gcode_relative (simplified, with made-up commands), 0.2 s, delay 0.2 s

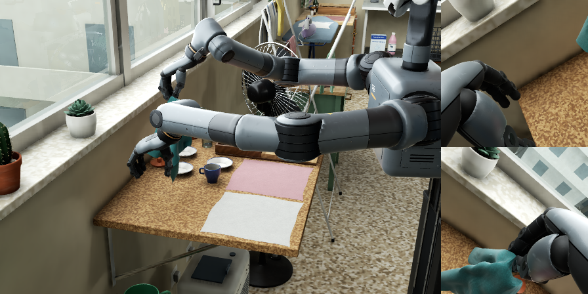R 686 -152 313, 0 1 -100, 98 -21 0, 0, tips 12 53 120, 24 58 125, 6 63 123, -13 56 121. L 719 41 170, -2 -16 -99, -98 20 -1, 57, tips 17 -10 124, 27 -84 125, 6 -84 125, -16 -84 121. Base. Camera 448 1346 794, 6 -92 -39, -100 -7 0

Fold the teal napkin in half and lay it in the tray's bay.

T2 G91 G1 X0.0 Y0.0 Z0.0 A0.0 B0.0 C0.0 S57.5
